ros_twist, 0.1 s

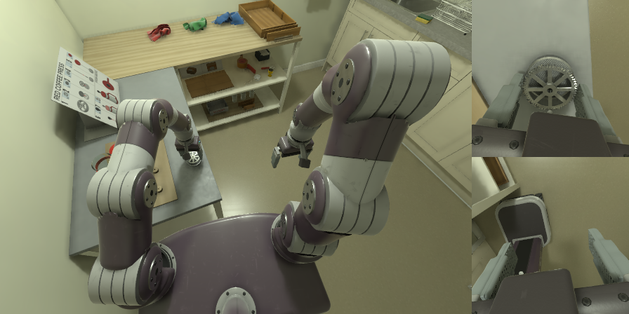R 310 -274 205, 0 0 -100, 0 -100 0, 94. L 512 77 44, -1 0 -100, -23 -97 0, 68. Base. Camera 10 -16 795, 51 -11 -85, -22 -98 0

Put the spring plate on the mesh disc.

right_twist: {linear: {x: 0.000, y: 0.000, z: 0.000}, angular: {x: 0.00, y: 0.00, z: 0.00}}
right_gripper: {position: 0.094}
left_twist: {linear: {x: -0.002, y: -0.009, z: -0.044}, angular: {x: 0.00, y: 0.00, z: 0.00}}
left_gripper: {position: 0.058}
cmd_vel: {linear: {x: 0.000, y: 0.000}, angular: {z: 0.00}}
